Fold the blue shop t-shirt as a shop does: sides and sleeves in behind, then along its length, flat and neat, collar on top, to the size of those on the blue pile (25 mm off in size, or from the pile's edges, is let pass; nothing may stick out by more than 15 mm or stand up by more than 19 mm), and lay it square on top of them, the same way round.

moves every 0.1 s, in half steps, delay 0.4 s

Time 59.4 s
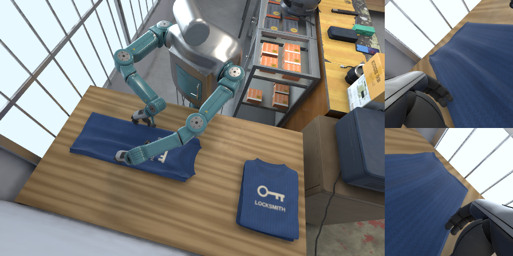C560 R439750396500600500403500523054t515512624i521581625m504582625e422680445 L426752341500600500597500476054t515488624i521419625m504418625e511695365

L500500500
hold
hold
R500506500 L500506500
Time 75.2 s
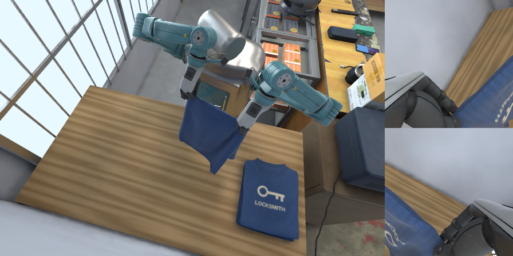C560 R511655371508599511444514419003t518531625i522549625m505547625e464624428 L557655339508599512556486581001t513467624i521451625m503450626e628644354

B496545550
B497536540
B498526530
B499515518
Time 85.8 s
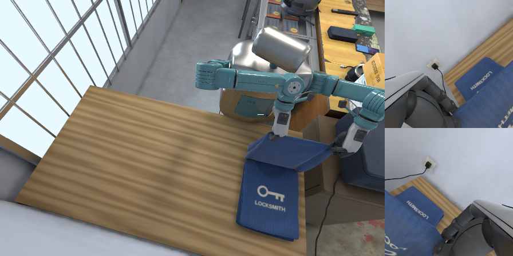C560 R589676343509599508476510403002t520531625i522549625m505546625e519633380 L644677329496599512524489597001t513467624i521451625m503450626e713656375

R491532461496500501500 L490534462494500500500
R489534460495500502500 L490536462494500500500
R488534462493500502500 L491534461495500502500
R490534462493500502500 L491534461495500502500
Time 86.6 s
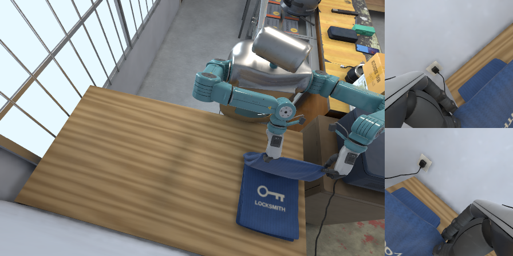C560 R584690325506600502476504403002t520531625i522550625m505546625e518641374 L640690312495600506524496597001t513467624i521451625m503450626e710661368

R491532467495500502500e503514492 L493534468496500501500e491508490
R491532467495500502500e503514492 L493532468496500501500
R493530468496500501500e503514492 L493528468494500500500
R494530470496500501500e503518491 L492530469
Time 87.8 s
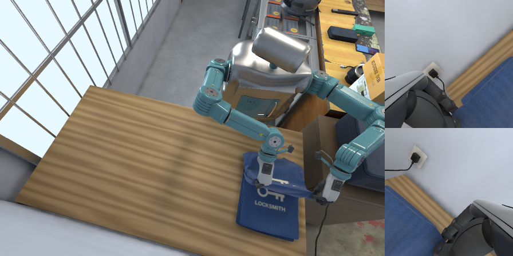C560 R579710304502600494476495403002t520531625i522550626m505546625e520653367 L634710291495600496524505597001t513467624i521451625m503450626e702669360

R498506493 L498506493
R499504496 L499504496
hold
hold
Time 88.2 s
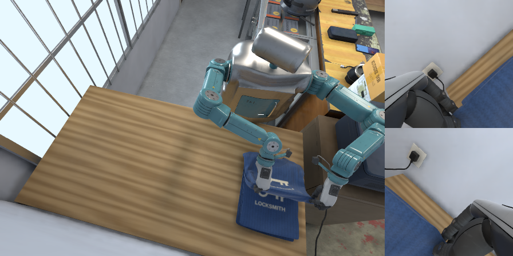C560 R578714301502600492476493403002t520531625i522550626m505546625e520656366 L634714287495600495524506597001t513467624i521451625m503450626e701671358

L500500500
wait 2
R499500497 L499502497
R498504495 L499504496
R496508492 L498506493
R497512490 L498510489498500499500
R497514486499500502500 L495514485
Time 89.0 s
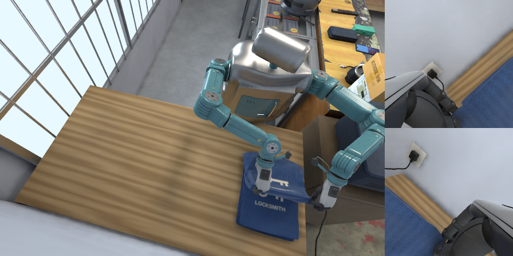C560 R578714300502600492476493403002t520531625i522550626m505546625e521657366 L633714286495600494524507597001t513467624i521451625m503450626e700672358

R496516482 L494518483
R495518479497500501500 L495520479497500501500
R494522476 L496522477
R494526475e514514492 L493524474
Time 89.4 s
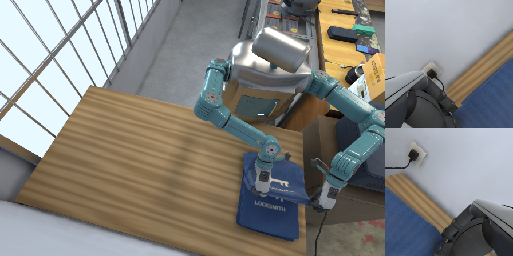C560 R577716299502600492476493403002t520531625i522550626m505546625e521658365 L633716285495600494524507597001t513467624i521451625m503450626e699672357

R493526472497500501500 L493526472498500499500
R494528470 L493528472496498499500
R492528469497500501500 L491528471
R492530469497500501500 L490530469496500499500e474508489
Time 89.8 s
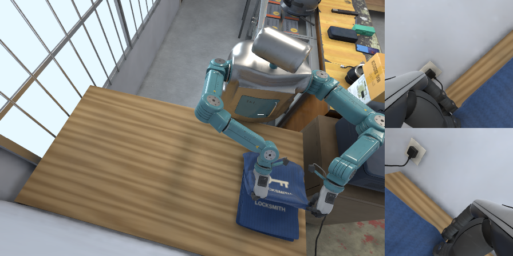C560 R576720294501600491476492403002t520531625i522550626m505546625e522661364 L632720280495600493524508597001t513467624i521451625m503450626e696675355

R492530469497500503500 L493530468
R493530468 L492528469496500501500
R493530468497500503500 L492532469
R492530469 L490530469496500499500
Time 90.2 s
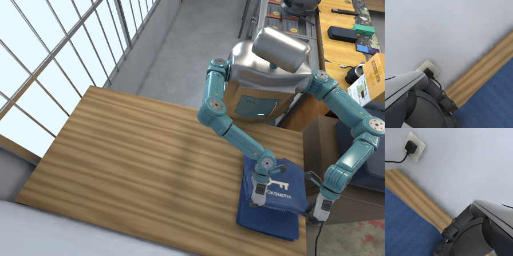C560 R575726288500600490476491403002t520531625i522550626m505546625e525665362 L630726274496600492523509597001t513467624i521451625m503450626e691678352

R492528469496502501500 L490528469496500499500
R492526469496502501500 L492526469496500501500
R494526470497500503500 L493524472496500501500
R495522473 L493524474
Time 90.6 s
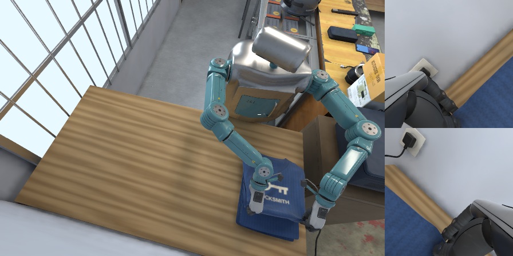C560 R573733281498599489477489403002t520531625i522550626m505546625e529671361 L628733267496599490524511597001t513466624i521451625m503450626e686681350

R494520475497500501500 L493520474496500499500
R494518476496500501500 L494518476
R496516477 L495514479497500501500
R496514482 L496514482
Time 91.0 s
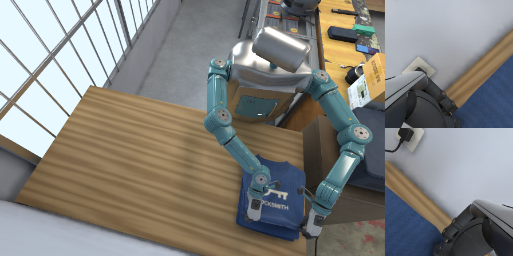C560 R572738274497599487476487404002t520531625i522550626m505546625e534677360 L627738261496599487524513596001t513466624i521451625m503450626e679685348

R497510486 L497512486497500501500
R497508490e508518501 L498508489
R498506493497500501500e504518501 L496504492
L499504496
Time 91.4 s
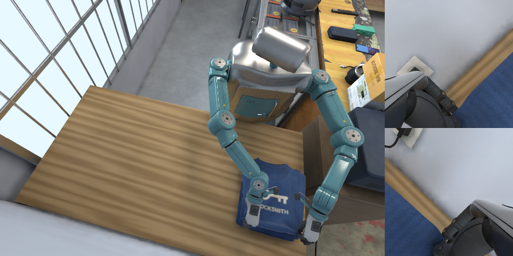C560 R570742269496599486477485404002t520531625i522550626m505546625e538682360 L625742256497599486524515596001t513467624i521451625m503450626e672688346

R499502497 L501502498
hold
hold
hold
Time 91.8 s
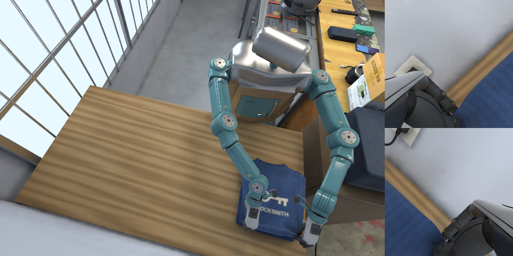C560 R570744267496599485477485404002t520531625i522550626m505546625e541685360 L624744254496599485524516596001t513467624i521451625m503450626e669689346

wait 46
R500500500 L500500500
R501498503 L501496503
R502492507503500499500e487500500 L502490507
R502486511e482498498 L502486511503500499500
R503480516503500499500 L503480516
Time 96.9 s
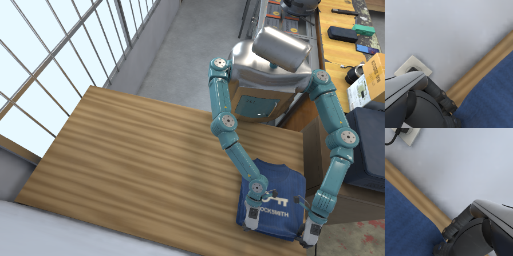C560 R570744267496599485477484404002t520531625i522550626m505546625e541686360 L625744254496599485524516596001t513467624i521451625m503450626e669689346

R504474518503500499500 L506476519504500499500
R504472523504500499500 L506472524506500500500
R507468526504500499500 L506468525507500498500e524472504
R506464530505500498500 L506464530507500498500e528468506
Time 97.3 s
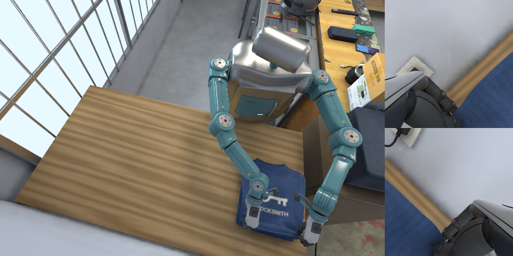C560 R570742269497599486477486404002t520531625i522550626m505546625e538685360 L625742255497599486524515596001t513467624i521451625m503450626e671688346

R507462532507500498500 L509462533507500498500
R509460535507500498500 L510460536506500500500
R510458538507500498500 L510458538506500500500
R510456542507500498500 L511454540507500498500
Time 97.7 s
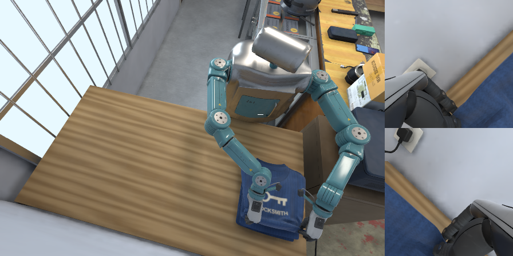C560 R572735274497599489477488403002t520531625i522550626m505546625e533681360 L626735261498599490524511597001t513467624i521452625m503450626e677683347

R510454542507500498500 L510454542507500498500
R511454545508500496500e482464508 L512452543508500501500
R511452546508500496500 L513452545508500501500
R511452546508500496500 L513452547509500499500
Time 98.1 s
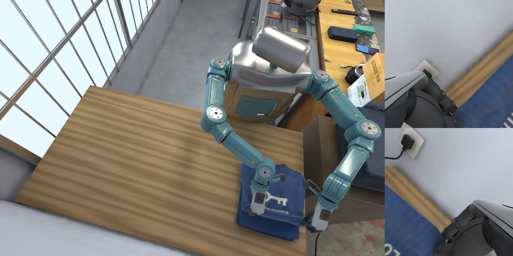C560 R574726282499600493476493403002t520531625i522550626m505546625e528675361 L629727269498600494524506597001t514467624i521452625m503450626e684678349

R511452546508500496500 L511452546509500499500
R511452546508500496500 L511452546509500499500
R511452546508500496500 L513452547509500499500
R511454546510502497500 L513452547511500500500e521472518
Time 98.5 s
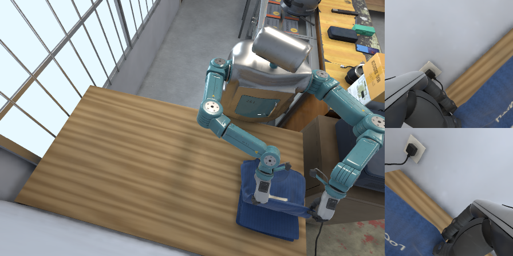C560 R576716292501600498477498403002t520531625i522550626m505546625e523668362 L631716279498600499524501597001t514467624i521452625m503450626e691672352

R511454546510502497500e497468509 L513454547511500500500e515468516
R511456546510500497500 L511456545509500499500
R511454545510500497500 L512456543509500499500
R510458542510500497500e500470511 L510458542511500500500e506490507
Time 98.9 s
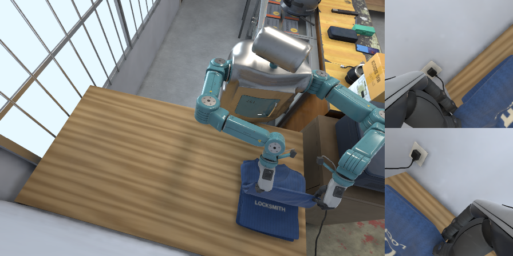C560 R578706302504600503476504403002t520531625i522550626m505546625e520662364 L634706289499600505524495597001t514467624i521452625m503450626e696668356

R511460540510500497500e502466513 L509460539511500498500e509484510
R508464537509500499500 L510464538510500497500e508478514
R509464535509500499500 L510464536507500498500e508478514
R507468532507500498500 L507468532507500498500
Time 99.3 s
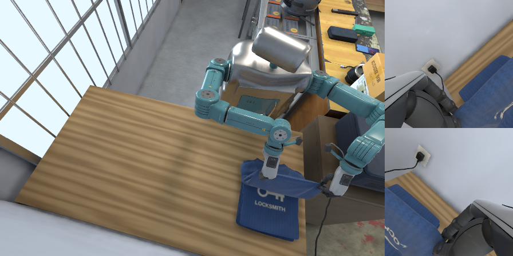C560 R581696312506599510476511404002t520531625i522550626m505546625e519656366 L636696299499599512524489597001t514467624i521452625m504450626e699662359

R508472531507500498500 L506472530509500499500
R506474525507500498500 L506474525507500498500
R507476522507500498500 L506476524507500498500
R506480519507500498500 L506480519505500498500
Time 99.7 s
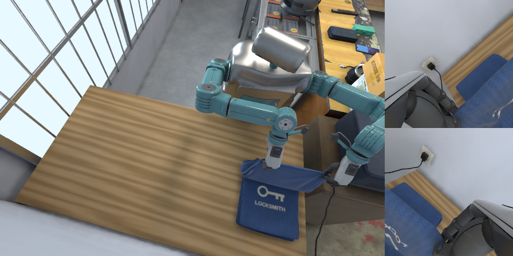C560 R583688321508598516476517404002t520531625i522550625m505546625e520650369 L639688307500598518523483596001t514467624i521452625m504450626e701658362

R503486516 L503486514505500498500
R503490510503500499500 L501490509
R502494505503500499500 L500492506
R501496503
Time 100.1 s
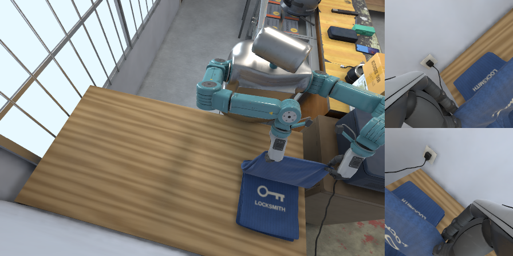C560 R585683326509597520477522405002t520531625i522550625m505546625e521647370 L640683313502597523523478595001t514467624i521452625m504450626e702656363

hold
hold
hold
hold
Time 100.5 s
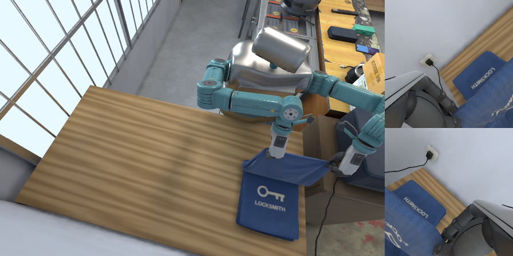C560 R585681328509597523477524406002t520531625i522550625m505546625e521646370 L640681315502597524523476594001t514467624i521452625m504450626e702654364

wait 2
R499496502 L501496503
R500492506 L502492507
R502484511497500501500 L502484511
R503478516 L503478516497500501500
R504472518497498501500 L503472520496500501500
R505466521497498501500e504466518 L504466523496500499500
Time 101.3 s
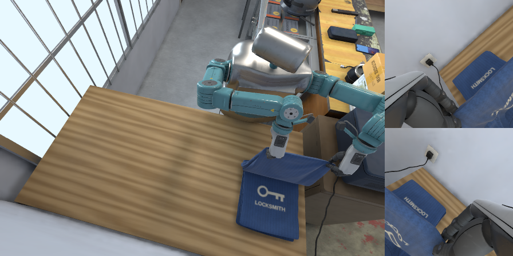C560 R585681329509597523477524406002t520531625i522550625m505546625e521646370 L640681315503597524523476594001t514467624i521452625m504450626e702654364

R504462525497498503500e506456525 L504462525496500499500
R503460527497498503500e504462525 L502460529496498501500
R502460524497498503500 L500460530
R496458522497496503500 L498458529496498499500
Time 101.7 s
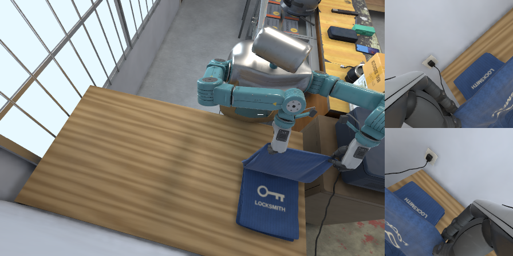C560 R586676332508597521477522405002t520531625i522550625m505546625e521643371 L641676319502597522523478595001t514467624i521452625m504450626e703653365

R492458521497496503500 L494460528496496499500
R491460520496496501500e496472524 L492460529496496499500
R492464516496496501500e493468530 L491464524496496499500
R490468516497496503500e495474526 L492468523496496499500
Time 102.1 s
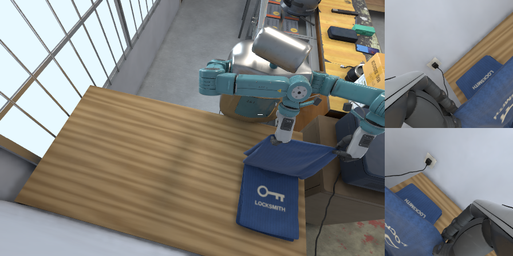C560 R586667337506598518478519404002t520531625i522550625m505546625e522636376 L641667324502598519522481596001t514467624i521452625m504450626e703649368

R491472512497496501500 L491472520496496501500
R492476510497496501500 L492476516
R493484506 L494482511
R496490505 L497490508500498500500e497488508
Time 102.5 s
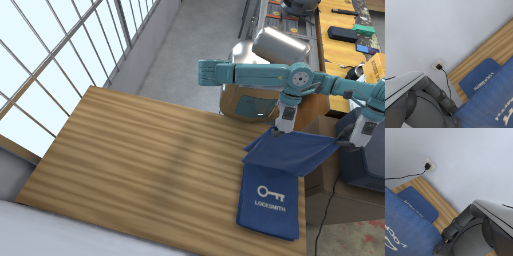C560 R584659341504599515481516403002t520531625i522550625m505546625e521630381 L640659330503599516519484597001t514467624i521452625m504450626e702645369

L499496504
hold
R500498500
hold
